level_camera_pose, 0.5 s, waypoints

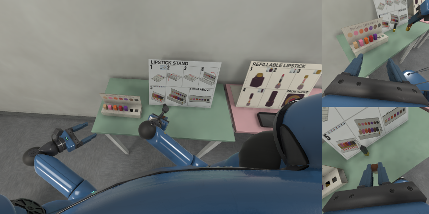R 14 680 333, 30 75 59, 87 3 -48, 18. L -373 669 259, 59 45 67, 68 18 -72, 69. Base. Camera 797, 0 86 51, 100 0 0
R504670333530575559587503452018 L407667315559545567568518428069 B500500500

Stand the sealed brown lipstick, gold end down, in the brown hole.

R473661347516575565595506470011
